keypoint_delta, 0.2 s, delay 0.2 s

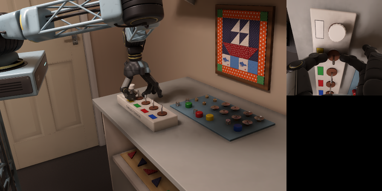R -60 488 1306, 0 100 0, 88 0 48, 33, tips 0 -31 158, 30 95 176, 0 25 161, -30 95 176. Base. Camera 541, -3 35 94, 100 8 0

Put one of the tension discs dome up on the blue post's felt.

R501475500488500493513500506t500494500i500527483m500509499r500528483 B500500500
